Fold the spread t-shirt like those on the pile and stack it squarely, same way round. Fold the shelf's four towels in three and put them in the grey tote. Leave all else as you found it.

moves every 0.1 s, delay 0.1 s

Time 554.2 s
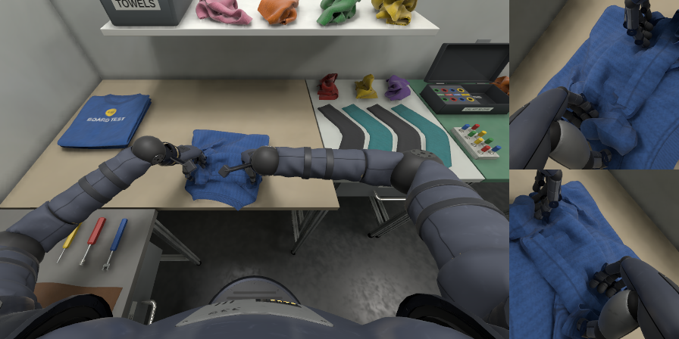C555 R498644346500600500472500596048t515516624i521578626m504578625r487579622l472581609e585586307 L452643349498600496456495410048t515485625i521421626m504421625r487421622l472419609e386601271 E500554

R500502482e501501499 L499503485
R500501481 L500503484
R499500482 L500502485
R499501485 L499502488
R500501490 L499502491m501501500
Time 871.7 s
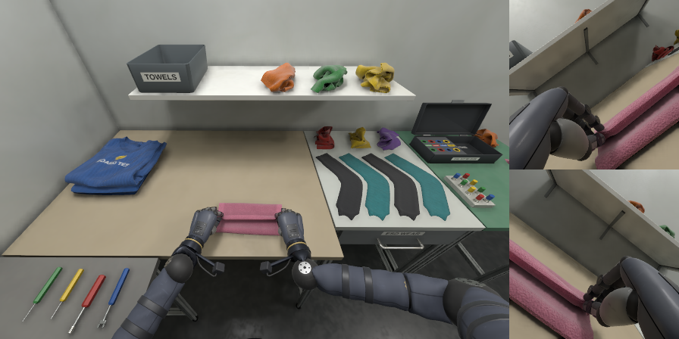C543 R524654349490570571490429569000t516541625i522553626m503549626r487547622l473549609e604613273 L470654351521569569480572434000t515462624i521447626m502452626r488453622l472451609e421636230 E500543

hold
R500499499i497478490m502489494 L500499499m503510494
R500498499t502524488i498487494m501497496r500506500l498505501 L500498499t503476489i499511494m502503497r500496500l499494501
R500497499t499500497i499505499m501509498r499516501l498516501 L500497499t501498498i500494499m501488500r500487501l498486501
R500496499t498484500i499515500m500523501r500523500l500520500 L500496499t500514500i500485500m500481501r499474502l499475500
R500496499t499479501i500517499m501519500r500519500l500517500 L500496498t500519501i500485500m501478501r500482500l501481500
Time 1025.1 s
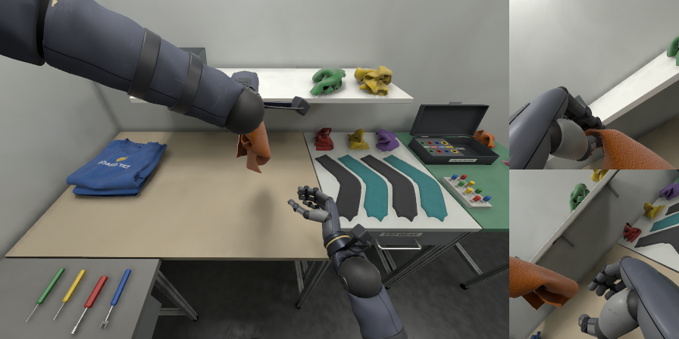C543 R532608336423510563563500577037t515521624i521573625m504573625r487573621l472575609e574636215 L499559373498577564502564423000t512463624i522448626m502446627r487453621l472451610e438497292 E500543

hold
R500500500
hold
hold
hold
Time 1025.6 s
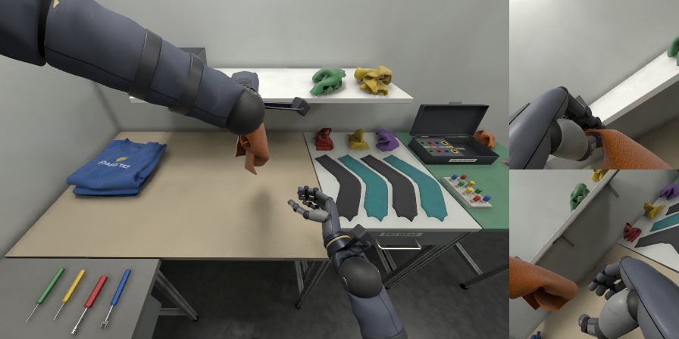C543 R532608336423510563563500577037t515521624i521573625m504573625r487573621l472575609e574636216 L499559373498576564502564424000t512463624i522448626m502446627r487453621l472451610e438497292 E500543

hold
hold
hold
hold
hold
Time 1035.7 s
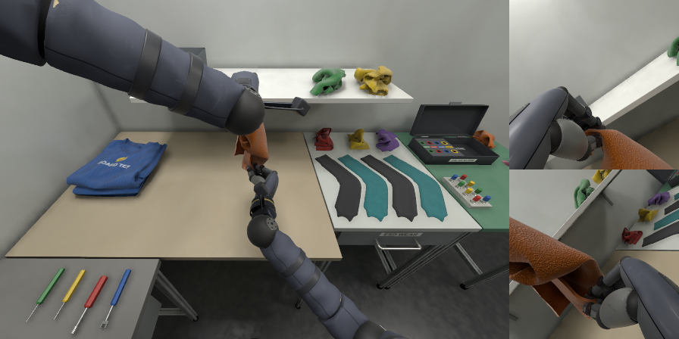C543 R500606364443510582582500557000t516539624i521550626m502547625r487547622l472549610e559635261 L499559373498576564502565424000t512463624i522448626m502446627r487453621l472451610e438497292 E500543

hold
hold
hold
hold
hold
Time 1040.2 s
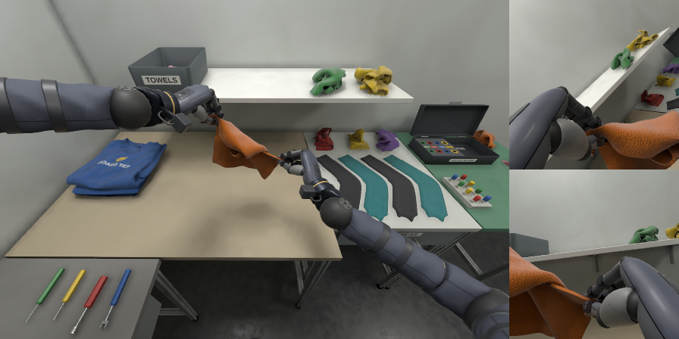C543 R523599365435541564533439572000t517541624i522551626m502547624r487547622l472549610e609611269 L478567371533582546452557433000t514463624i523448626m503448626r487453621l472451610e390520285 E500543

hold
hold
hold
hold
hold
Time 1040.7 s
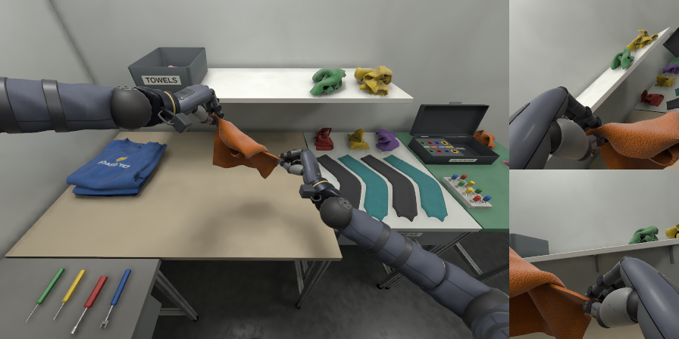C543 R523599365435541564533439572000t517541624i522551626m502547624r487547622l472549610e609611269 L478567371533583546453556433000t514463624i523448626m503448626r487453621l472451610e390520285 E500543

hold
hold
hold
hold
hold
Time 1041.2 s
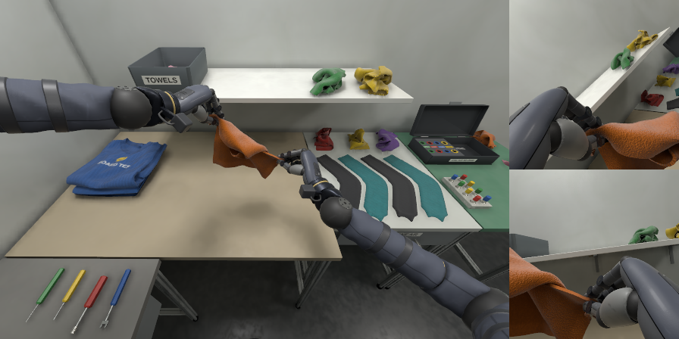C543 R523599365435541564533439572000t517541624i522551626m502547624r487547622l472549610e609611269 L478567371533583546453556433000t514463624i523448626m503448626r487453621l472451610e390520285 E500543

hold
hold
Lt505468485i497520491m502509495r500497501l500498500
Lt503487495i498503498m501496498r500492500l498489501
Lt501511500i499485500m501486499r499477501l499477501
Lt502520500i500481499m501482499r500476501l500476500
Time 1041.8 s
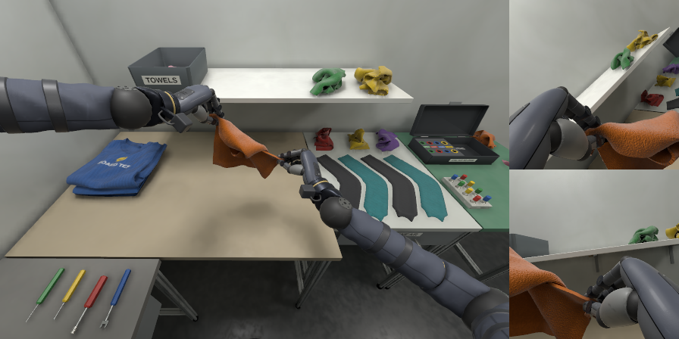C543 R523599365435541564533439572000t517541624i522551626m502547624r487547622l472549610e609611269 L478567371533583546452556433002t513462624i521445627m503444626r487449622l471446610e390520285 E500543

Lt502521500i500481499m501485499r501484500
Li500487499m500488500r501491499l501491499
Lt500504500i500495499m500495500r500496499l501496499
Lt500499500
Li500501500
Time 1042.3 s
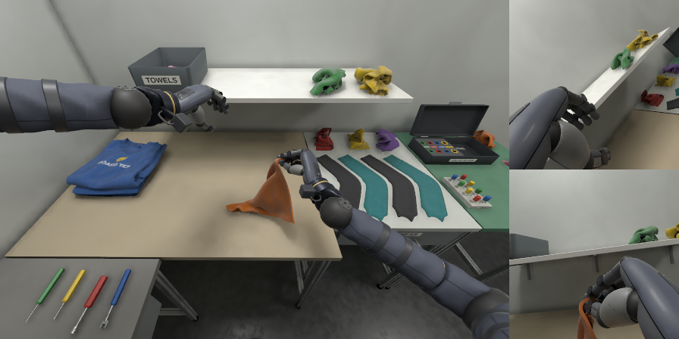C543 R523599365435541564533439572000t517541624i522551626m502547624r487547622l472549610e609611269 L478567371533583546452556433043t515483624i521425625m504425625r487426622l472423609e390520285 E500543

hold
hold
hold
hold
R499494500500500498500e504491506 L496498498
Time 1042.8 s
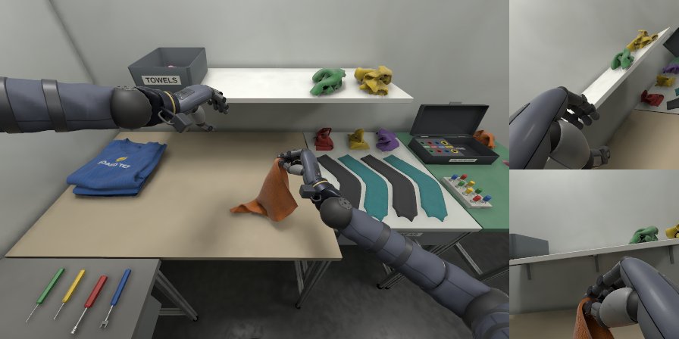C543 R523599365435541564533439572000t517541624i522551626m502547624r487547622l472549610e609611269 L478567371533583546452557433040t515481624i521425625m504426625r487425622l472423609e390520285 E500543

R498488500499499495500 L492496497
R497480500498499491500 L486493496
R496475499497498488500 L481492495
R496473500497498487500 L479493494499499497500
R496475500497498487500 L480497493497497493500
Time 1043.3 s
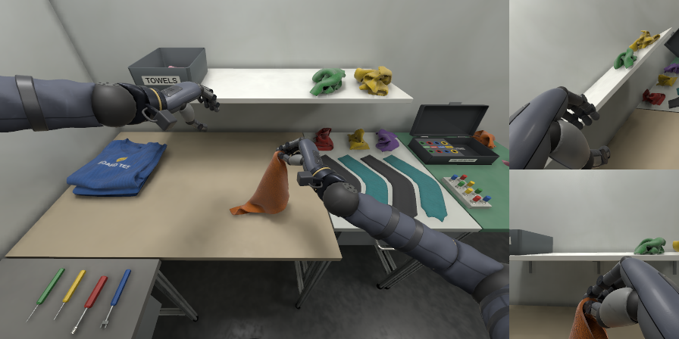C543 R522590365440552561523438575000t517541624i522551626m502547624r487547622l472549610e613601276 L471565369533582546453557433040t515481624i521425625m504426625r487425622l472423609e387518280 E500543

R497479500497499489500 L481502494495496488500
R497482500498499491500 L482506495495495485500
R497485501498499492500 L482510496494494484500
R497486501498499492500e500479513 L483512496494494484500
R498487501498499492500 L485513495494495484500
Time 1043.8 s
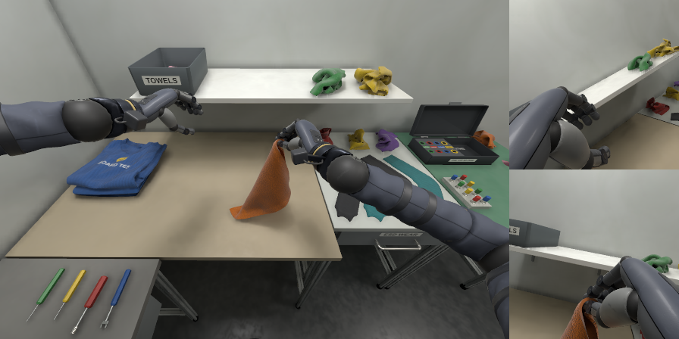C543 R521580365450565558510438578000t517541624i522551626m502547624r487547622l472549610e614588286 L462567366549576542474559424040t515481624i521425625m504426625r487425622l472423609e376530273 E500543

R499488501499499492500 L487514495494495484500
R498489501498499492500 L489515495494494484500
R498489501498499492500 L490517494494494484500
R497488501498499493500 L491517494494494484500
R497488500498499493500 L494517494494494484500
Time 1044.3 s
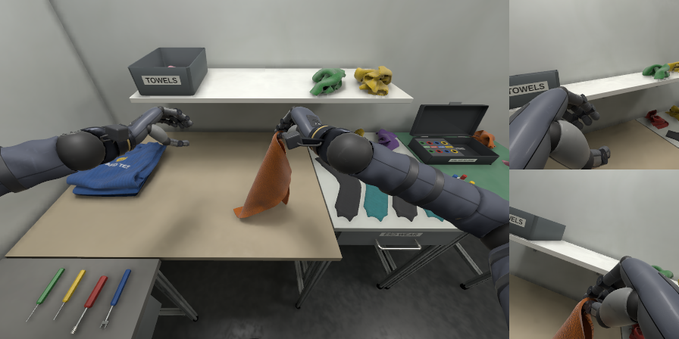C543 R520575365459573554499440580000t516541624i522551626m502547624r487547622l472549610e613579291 L456575364566564540499554416040t515481624i521425625m504426625r487425622l472423609e369549267 E500543

R498487500499499492500 L497517493494494484500
R498487501499499492500 L499517492494494483500
R497487501498499493500 L500517492494495483500
R497487500498499494500 L501518492494495484500
R498487500499499494500 L503519490494494484500
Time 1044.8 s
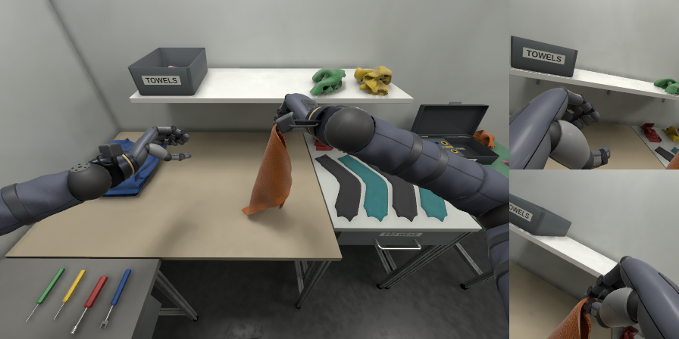C543 R519569366468579551491443582000t516541624i522552626m502547624r487547622l472549610e610571297 L455582360577548541521542412040t515481624i521425625m504426625r487425622l472423609e367564262 E500543

R498487501499499493500e495483507 L505519489494494483500
R497487501498499493500e495480507 L506519489494494483500
R497487500498499493500e493483507 L507520490494494484500
R497488500499500493500e492486507 L509521489494495484500e505526496
R497488500499499493500 L511521488494495484500e508537492
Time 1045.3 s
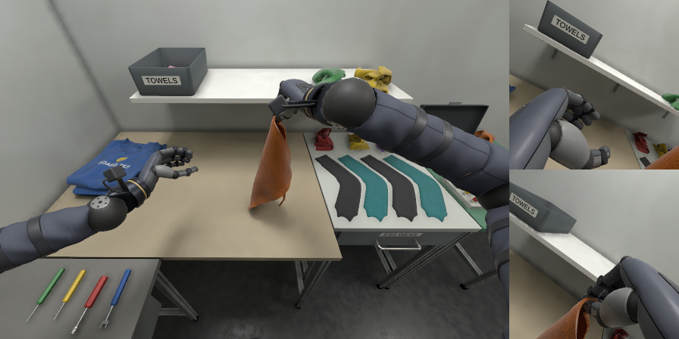C543 R518562366478585548482448583000t516541624i522552626m502547624r487547622l472549610e607562300 L458593355584527547543520412040t515481624i521425625m504426625r487425622l472423609e368574260 E500543

R498489500499499494500 L510520489494495485500e511540490
R498490500499500495500 L510518490495495487500e512538489
R498493500499500496500 L508513492497496491500e511530490
R499495500 L506509495498498494500e508520493
R500497500500500499500 L503505498499499497500e504510496
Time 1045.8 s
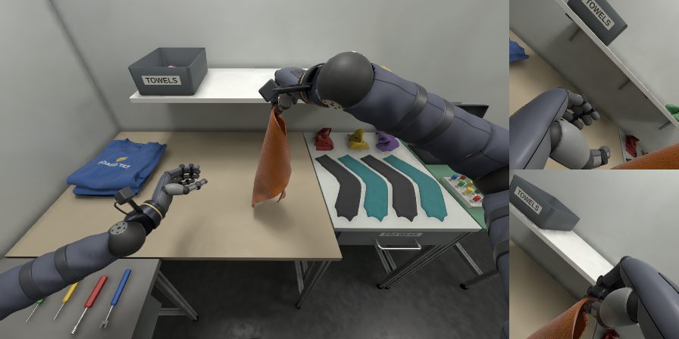C543 R517557366486587546476451584000t516541624i522552626m502547624r487547622l472549610e603556303 L462600350585512552552502415040t515481624i521425625m504426625r487425622l472423609e373593255 E500543

hold
R500500500
hold
hold
hold
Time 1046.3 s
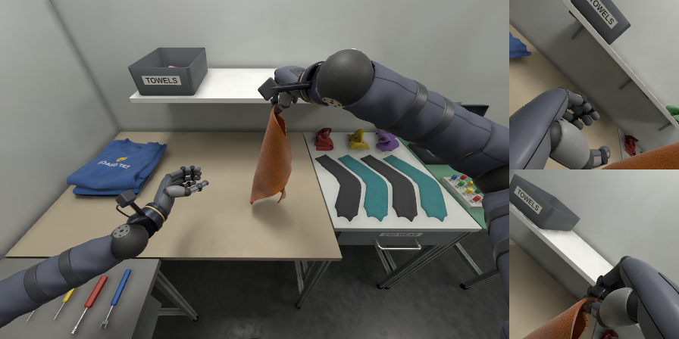C543 R517556366487588546476452584000t516541624i522552626m502547624r487547622l472549610e603555303 L463602349584510553553500415040t515481624i521425625m504426625r487425622l472423609e374596254 E500543

hold
hold
hold
hold
hold
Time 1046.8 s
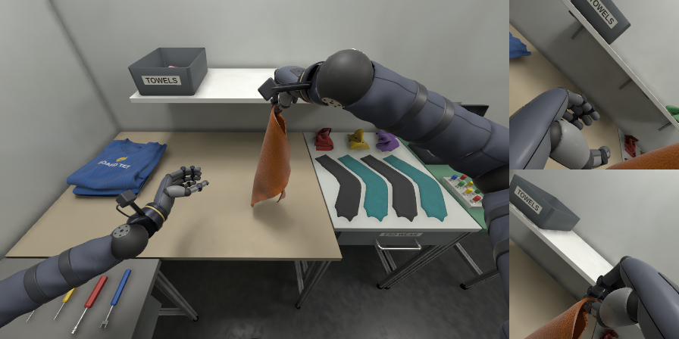C543 R517556366487588546476452584000t516541624i522552626m502547624r487547622l472549610e603555303 L463602349585510552553500415040t515481624i521425625m504426625r487425622l472423609e374596254 E500543

hold
hold
hold
hold
hold
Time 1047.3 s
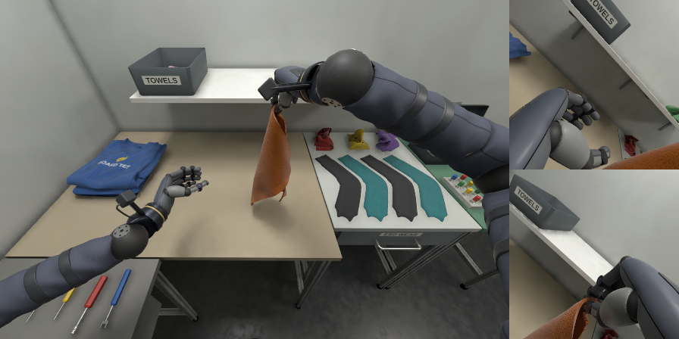C543 R517556366487588546476452584000t516541624i522552626m502547624r487547622l472549610e603555303 L463602349585510552553500415040t515481624i521425625m504426625r487425622l472423609e374596254 E500543

hold
hold
hold
hold
hold
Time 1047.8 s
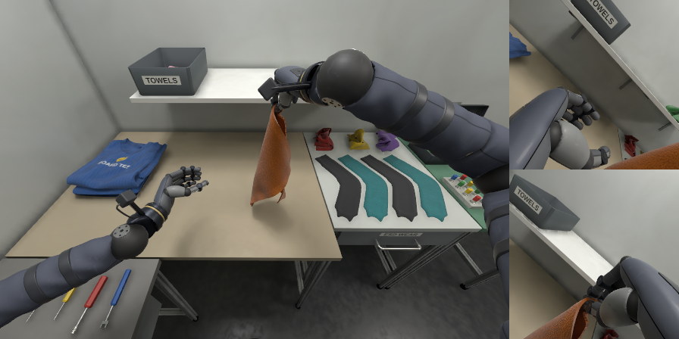C543 R517556366487588546476452584000t516541624i522552626m502547624r487547622l472549610e603555303 L463602349585510552553500415040t515481624i521425625m504426625r487425622l472423609e374596254 E500543

hold
hold
hold
hold
hold
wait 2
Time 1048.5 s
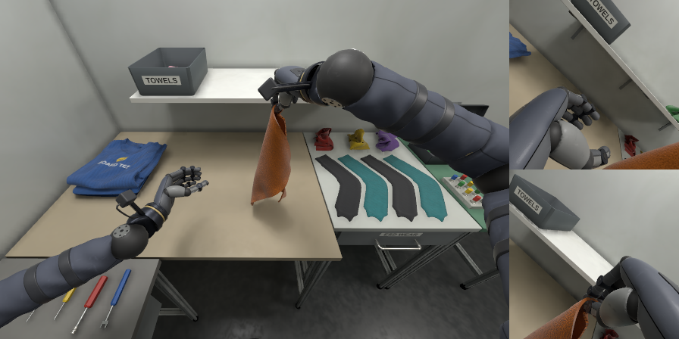C543 R517556366487588546476452584000t516541624i522552626m502547624r487547622l472549610e603555303 L463602349585510552553500415040t515481624i521425625m504426625r487425622l472423609e374596254 E500543

hold
hold
hold
hold
hold
R500499499499497500500
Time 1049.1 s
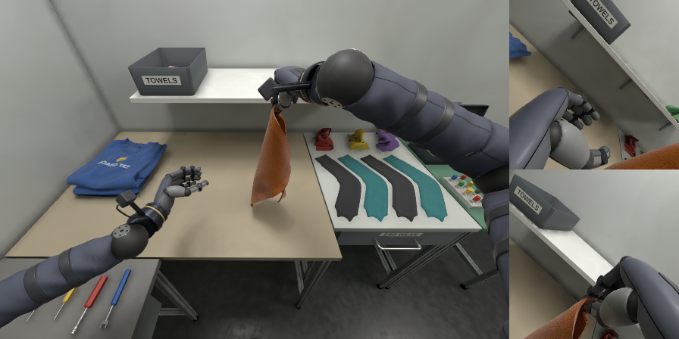C543 R517556366487588546476452584000t516541624i522552626m502547624r487547622l472549610e603555303 L463602349585510552553500415040t515481624i521425625m504426625r487425622l472423609e374596254 E500543

R500499499499494499500
R501499498499491499500
R501498497499487499500
R501497497499484499500
R501497497499482499500
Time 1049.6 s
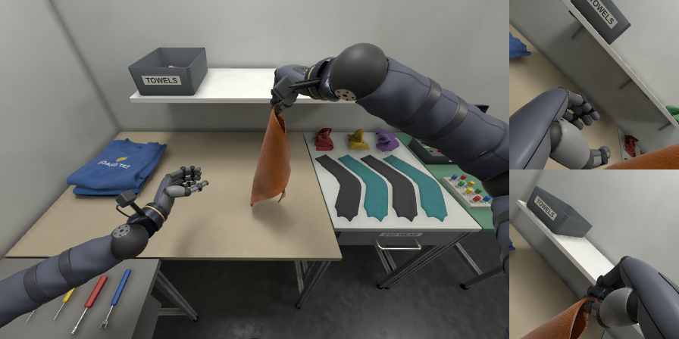C543 R517556365481589542461454580000t516542624i522552626m503546624r487547622l472549610e606556301 L463602349585510552553500415040t515481624i521425625m504426625r487425622l472423609e374596254 E500543

R500498496498481499500
R500498496498481499500
R500498497499481499500
R500498497499482499500
R500498496498482498500
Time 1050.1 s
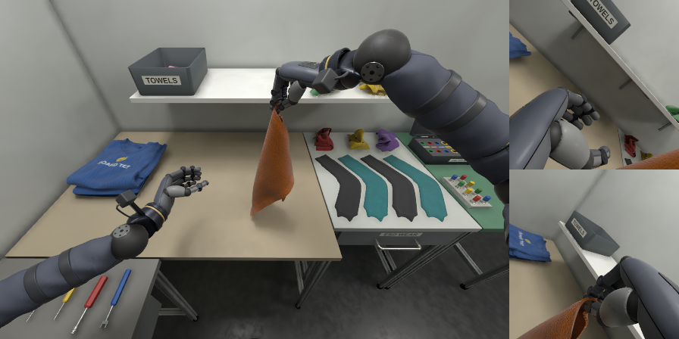C543 R516555363470590531435457563000t517542624i522552626m503546624r487547622l472549610e610557298 L463602349585510552553500415040t515481624i521425625m504426625r487425622l472423609e374596254 E500543

R499498496498481498500
R499499496499481499500
R499500496499481499500
R499500496499481498500
R499499496499481497500
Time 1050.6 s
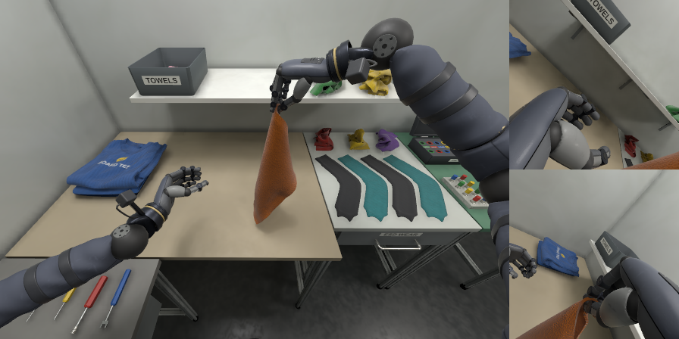C543 R516555361464592518418460541000t517542624i522552626m503546624r487547622l472549610e607560300 L463602349585510552553500415040t515481624i521425625m504426625r487425622l472423609e374596254 E500543

R499500497499482496500
R499499497500482496500
R498500496500481496500e484493510
R498499495500481497500
R499499496500482497500
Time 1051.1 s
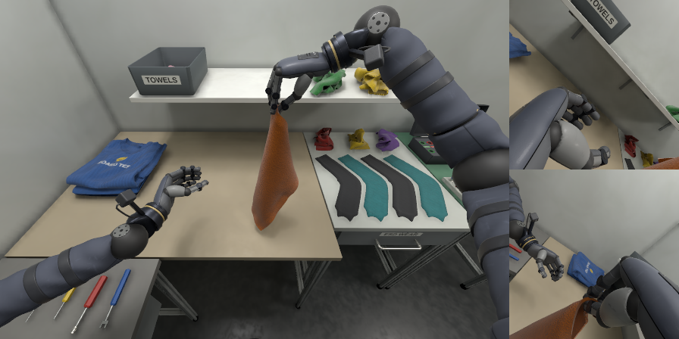C543 R515554358467594504406466507000t517542624i522552626m503546624r487547622l472549610e599558306 L463601349585510553553500415040t515481624i521425625m504426625r487425622l472423609e374595254 E500543

R499499496500482496500
R498500496500482496500
R498500496500482496500
R498500496501483496500
R499499496500486497500
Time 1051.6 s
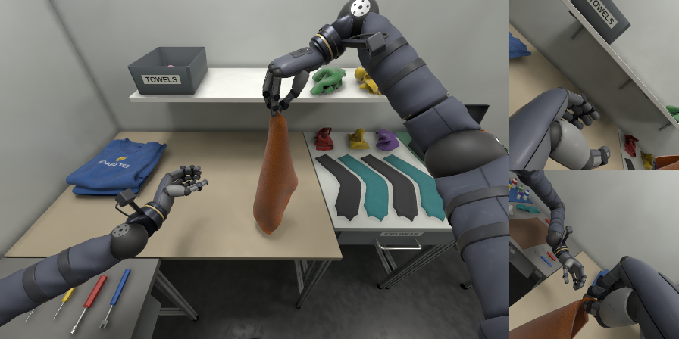C543 R514554355473596493407472475000t517542624i522552626m503545624r487547622l472549610e587554311 L463601349585510553553500415040t515481624i521425625m504426625r487425622l472423609e374595254 E500543

R499500497500490498500
R500500498500493498500
R500500499500496499500
hold
hold
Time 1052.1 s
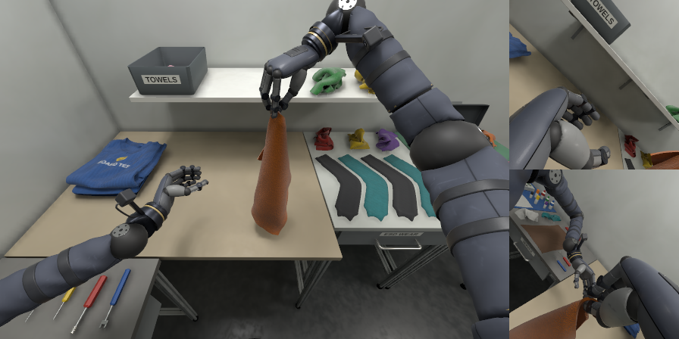C543 R514554354477597490411475461000t517542624i522552626m503545624r487547622l472549610e580551314 L463601349585510552553500415040t515481624i521425625m504426625r487425622l472423609e374595254 E500543

hold
hold
hold
hold
hold
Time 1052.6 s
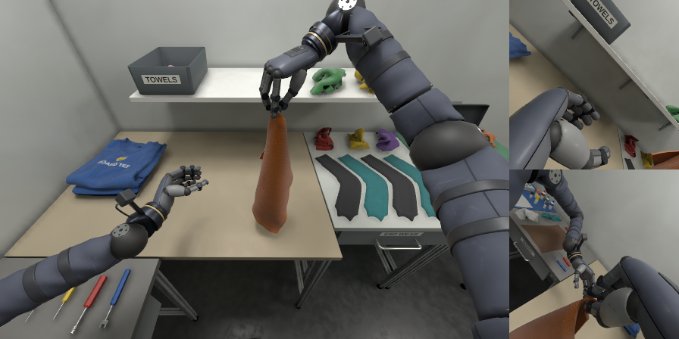C543 R514554354477597490411475461000t517542624i522552626m503545624r487547622l472549610e580551314 L463601349585510552553500415040t515481624i521425625m504426625r487425622l472423609e374595254 E500543

hold
hold
hold
hold
hold
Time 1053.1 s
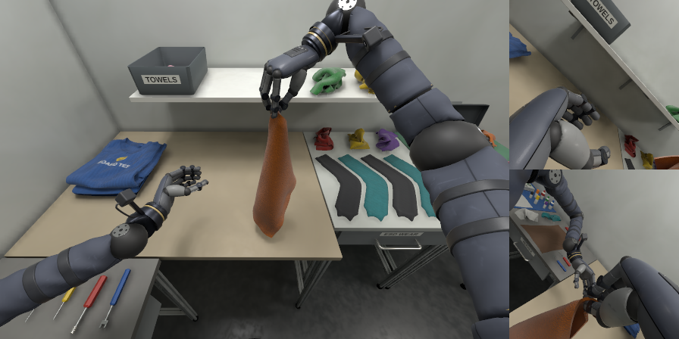C543 R514554354477597490411475461000t517542624i522552626m503545624r487547622l472549610e580551314 L463601349585510552553500415040t515481624i521425625m504426625r487425622l472423609e374595254 E500543

hold
hold
hold
hold
hold
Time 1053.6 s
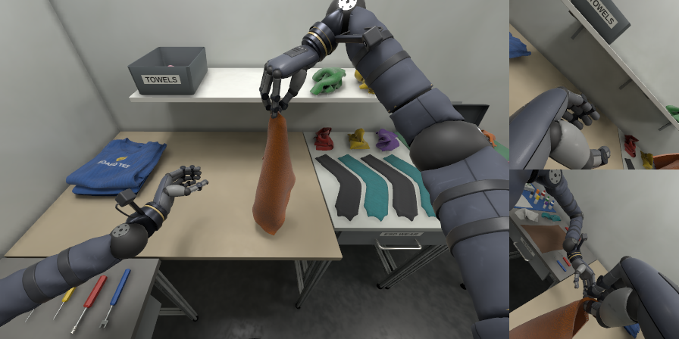C543 R514554354477597490411475461000t517542624i522552626m503545624r487547622l472549610e580551314 L463601349585510552553500415040t515481624i521425625m504426625r487425622l472423609e374595254 E500543

hold
hold
hold
hold
hold
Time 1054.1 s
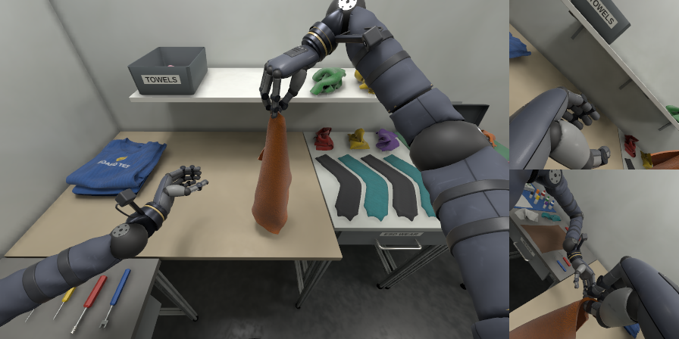C543 R514554354477597490411475461000t517542624i522552626m503545624r487547622l472549610e580551314 L463601349585510552553500415040t515481624i521425625m504426625r487425622l472423609e374595254 E500543

hold
hold
hold
hold
hold
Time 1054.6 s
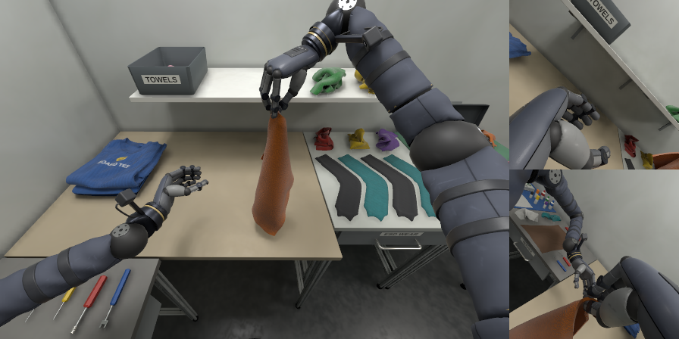C543 R514554354477597490411475461000t517542624i522552626m503545624r487547622l472549610e580551314 L463601349585510552553500415040t515481624i521425625m504426625r487425622l472423609e374595254 E500543

hold
hold
hold
hold
hold
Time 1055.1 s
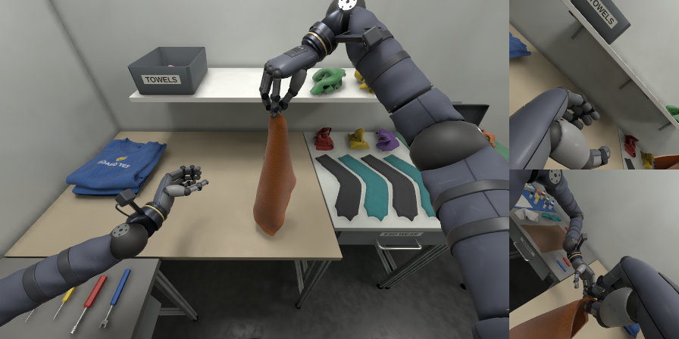C543 R514554354477597490411475461000t517542624i522552626m503545624r487547622l472549610e580551314 L463601349585510552553500415040t515481624i521425625m504426625r487425622l472423609e374595254 E500543

hold
hold
hold
hold
hold
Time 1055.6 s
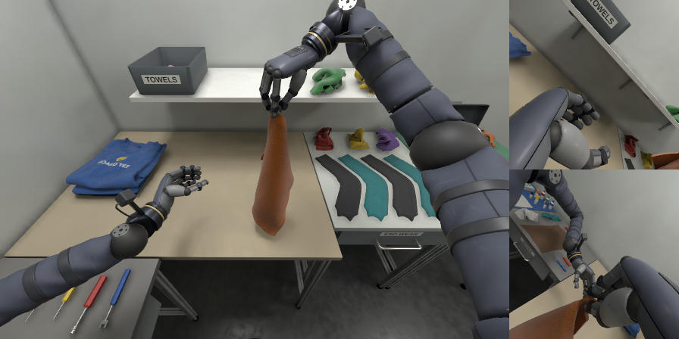C543 R514554354477597490411475461000t517542624i522552626m503545624r487547622l472549610e580551314 L463601349585510552553500415040t515481624i521425625m504426625r487425622l472423609e374595254 E500543

hold
hold
hold
hold
hold
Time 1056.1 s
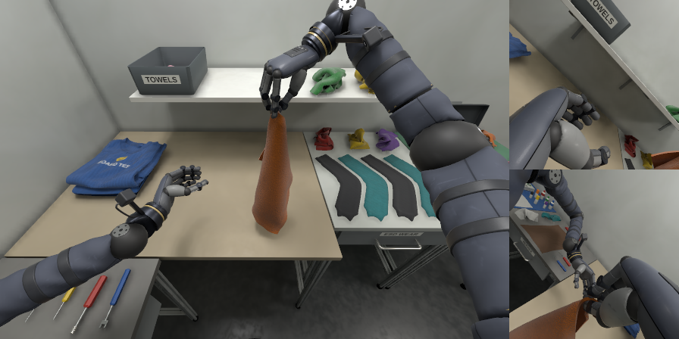C543 R514554354477597490411475461000t517542624i522552626m503545624r487547622l472549610e580551314 L463601349585510552553500415040t515481624i521425625m504426625r487425622l472423609e374595254 E500543

hold
hold
hold
hold
hold
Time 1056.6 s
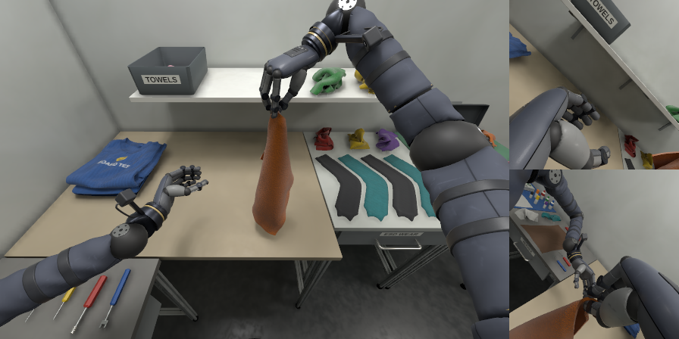C543 R514554354477597490411475461000t517542624i522552626m503545624r487547622l472549610e580551314 L463601349585510552553500415040t515481624i521425625m504426625r487425622l472423609e374595254 E500543

hold
hold
hold
hold
hold
hold
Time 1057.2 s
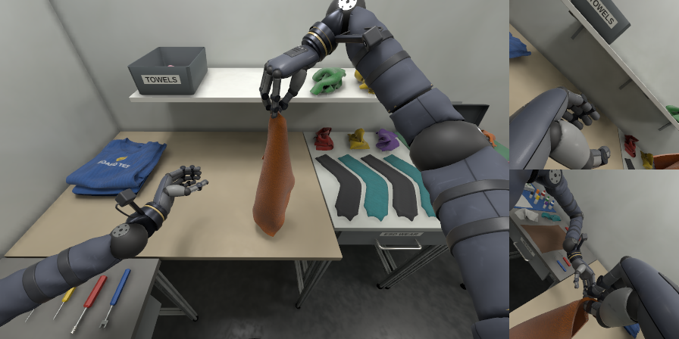C543 R514554354477597490411475461000t517542624i522552626m503545624r487547622l472549610e580551314 L463601349585510552553500415040t515481624i521425625m504426625r487425622l472423609e374595254 E500543

hold
hold
hold
hold
hold
